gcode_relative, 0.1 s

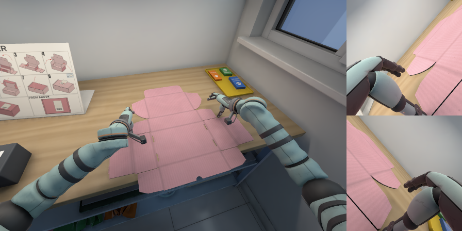R 669 -276 831, 40 14 -91, 86 30 42, 81, tips 11 -7 104, 18 87 105, 3 87 105. L 605 104 831, 42 -1 -91, -91 1 -42, 81, tips 12 8 104, 18 -87 105, 3 -87 105. Base. Head -7 33. Camera 198 -11 1284, 69 -10 -72, -12 -99 3

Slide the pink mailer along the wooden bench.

T1 G91 G1 X-15.9 Y-0.8 Z0.0
T2 G91 G1 X-15.6 Y-0.8 Z0.1
